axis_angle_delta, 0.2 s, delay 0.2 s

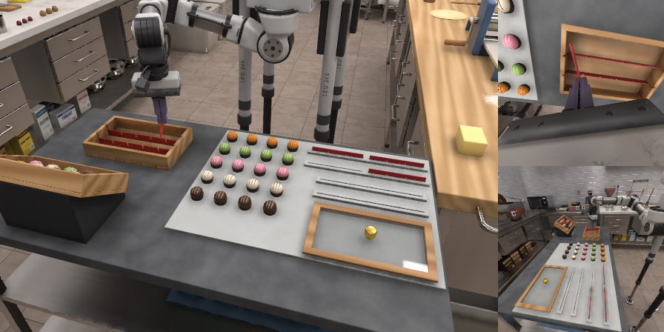R 650 -172 102, -1 0 -100, 45 -89 -1, 1. Base. Camera 1403 371 603, -75 -30 -59, -37 93 0

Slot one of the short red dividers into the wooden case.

position: 1.8 -11.3 -1.0; rotation: -0.03 0.00 -1.00 17.8; gripper: 0.0
base: 0.0 0.0 0.0
